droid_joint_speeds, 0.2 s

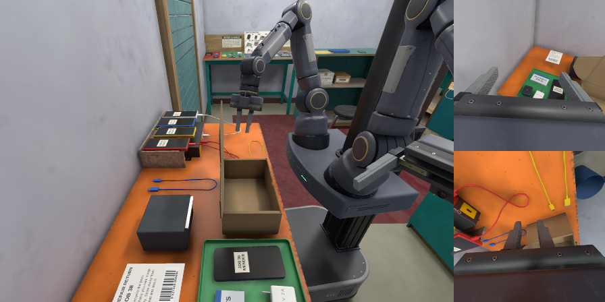R joints 2 13 25 118 -13 40 -31, 395 -63 124, 21 36 -91, -87 49 0, 27. L joints 78 -29 2 127 81 54 66, 302 474 278, 91 25 -33, 25 -97 -6, 110. Torso joints 433. Base. Camera 549 620 487, -11 -83 -55, -99 14 -1

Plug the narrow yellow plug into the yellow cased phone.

[-0.06, 0.34, 0.35, 0.04, 0.19, -0.03, -0.83, 0.76, 0.00, 0.00, 0.00, 0.00, 0.00, 0.00, 0.00, 0.00, 0.000, 0.000, 0.000, 0.00]
